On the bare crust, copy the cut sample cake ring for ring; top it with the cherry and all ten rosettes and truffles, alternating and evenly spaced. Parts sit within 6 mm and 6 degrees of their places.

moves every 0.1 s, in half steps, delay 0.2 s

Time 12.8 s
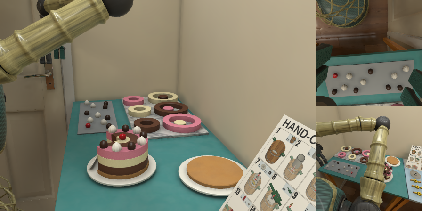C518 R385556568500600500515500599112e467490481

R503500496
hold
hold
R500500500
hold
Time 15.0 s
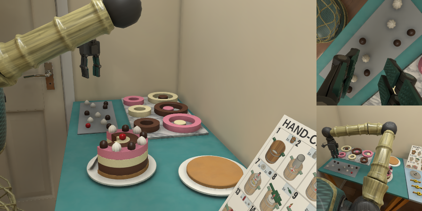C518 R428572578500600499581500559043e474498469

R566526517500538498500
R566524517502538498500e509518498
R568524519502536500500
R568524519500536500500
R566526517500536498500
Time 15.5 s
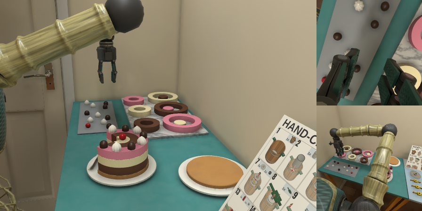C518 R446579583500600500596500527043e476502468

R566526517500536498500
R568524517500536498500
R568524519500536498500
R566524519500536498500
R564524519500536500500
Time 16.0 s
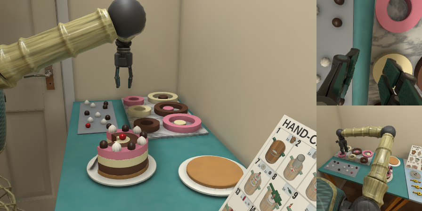C518 R465586587500600499600500493043e477505470

R566526517500536500500
R568528517500536498500
R568524519502536498500
R566524519502536498500
R566526517500536498500
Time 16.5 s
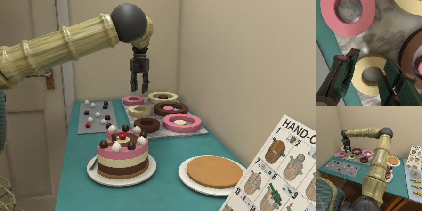C518 R485594592499600500590500456043e478510475

R564526517500536498500
R562524518500534498500e502526523
R558526515500528498500
R550528514500520498500
R535524511500512498500
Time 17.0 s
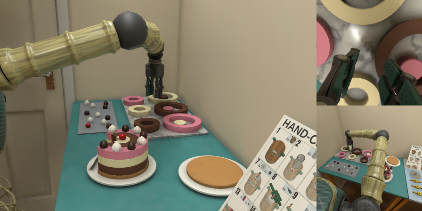C518 R501600596500600500574500432043e478516481

R521518506500506498500
R509506504
hold
hold
R500500500500500500500
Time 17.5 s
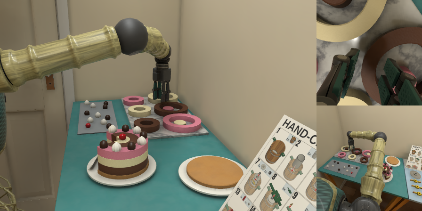C518 R507604598500600500569500428043e478519484

R500502500
R503512496
R505524495
R505532495
R502532498
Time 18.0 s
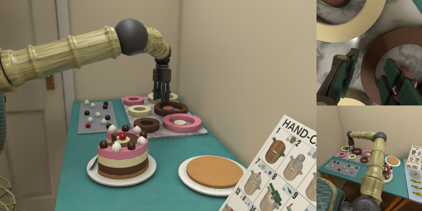C518 R507607597500600500569500428043e479521484

R500524500
R500516500
R500508500502500500500
hold
hold
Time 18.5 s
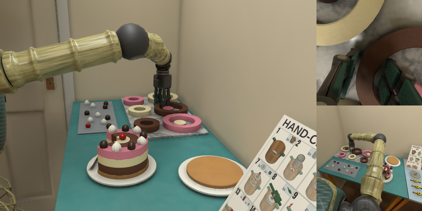C518 R508613597500600500569500428043e479524484

R498500500500500500485
hold
hold
hold
R500496500
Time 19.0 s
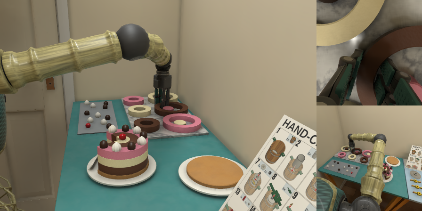C518 R508613597500600500569500428031e479524484

R500480500500500500495
R500458498
R502432488
R505418474
R514440442
R523472413498500500500
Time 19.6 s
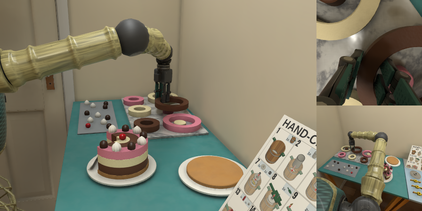C518 R509598593500600501569501428031e479517480

R529494396
R529500392
R527502393
R527500395
R527500395
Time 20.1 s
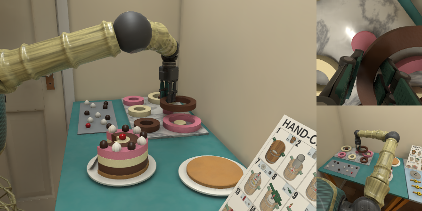C518 R516597567500600501569501428031e482514454

R529502394
R529500394
R527500395
R527500395e489514408
R527500395
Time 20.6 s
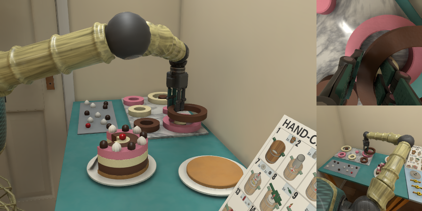C518 R524598535500600501569501428031e481515428

R529502396
R527502395
R527500395
R527498395
R527500395
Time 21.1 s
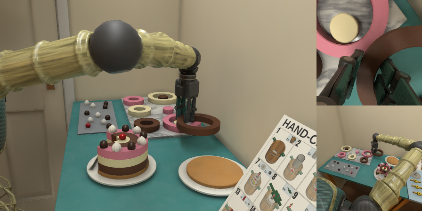C518 R531599509499600501569501428031e476519404

R526500397
R528500398
R526500397498500498500
R526500399e470530435
R525500403
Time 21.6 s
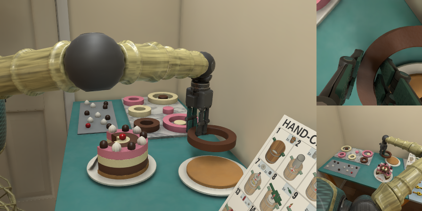C518 R539600480500600501569501428031e468525384

R522506417
R517510436
R510512459
R505512476
R500506490
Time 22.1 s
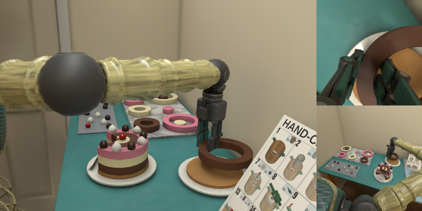C518 R545603459500600501569501428031e462531373

R498500498
hold
hold
hold
hold
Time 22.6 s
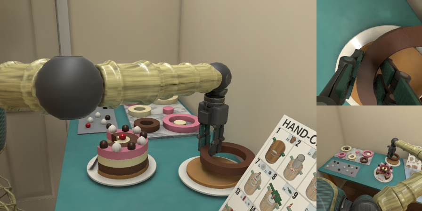C518 R545604458500600500569500428031e462531372

hold
R500498500
R498496502
hold
hold
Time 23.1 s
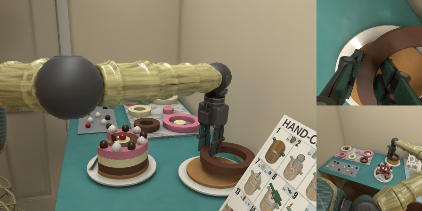C518 R545604458500600500569500428031e462531372

hold
R488500500
R476504495
R467506493
R462506495
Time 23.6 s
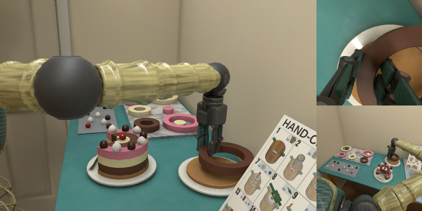C518 R541605458500600500569500428031e461532370

R468510496
R478514498
R488516498
R496512499
R500504500
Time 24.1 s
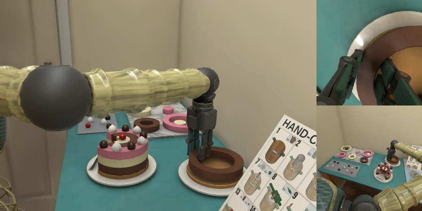C518 R535608457500600500569500428031e458535366

hold
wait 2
R498498502
R498500502500500500512
hold
hold
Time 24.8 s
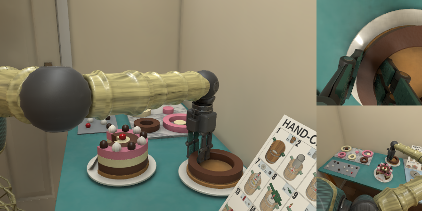C518 R535609456500600500569500428032e458535366

hold
R500494500
R500478500
R497462506500500500521
R492450529
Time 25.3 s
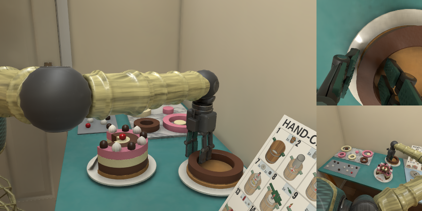C518 R536608456500600500569500428043e458535366

R488452559
R485470587
R482490604
R482500611e543472574
R482502613e540476575
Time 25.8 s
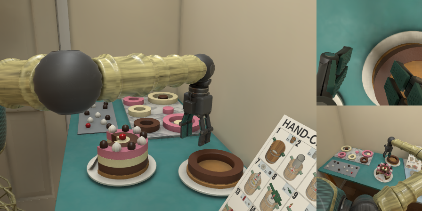C518 R532599477500600500569500428064e464527376

R481502608e538474579
R480502610e535476580
R480500612e534480584
R480500612e532482588
R482500611e527482589
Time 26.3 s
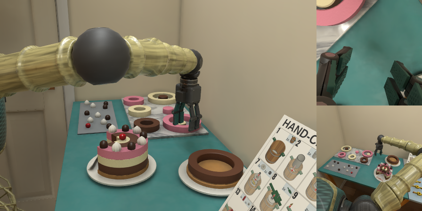C518 R527599507500600500569500428064e474520399

R483502609e525486591
R480502610e523490592
R480500610
R480502610
R483502609
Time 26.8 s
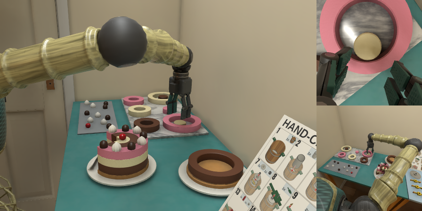C518 R523600534500600500569500428064e481516425

R483502609500500500500
R482500611
R481500608
R482504602
R485508587
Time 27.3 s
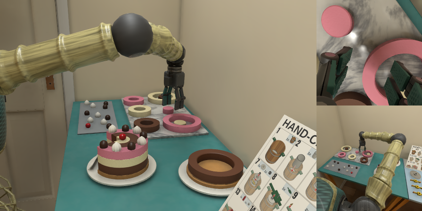C518 R518601567499600499569500428064e483515453

R488512569
R493516546
R495514527
R498508512
R499502504
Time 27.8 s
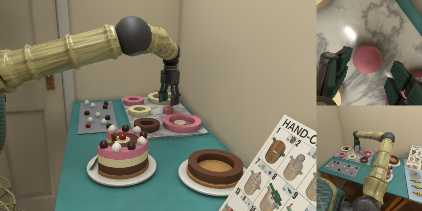C518 R516604581499600500569500428064e482518469

hold
hold
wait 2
R498512498
R498526498
R500534498
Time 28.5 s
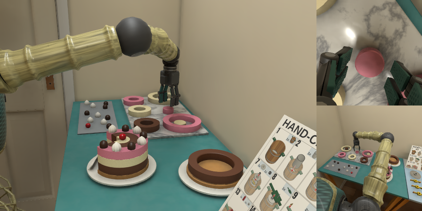C518 R516604581500600500569500428064e482519469

R500530500
R500522500
R498516500
hold
R500504500
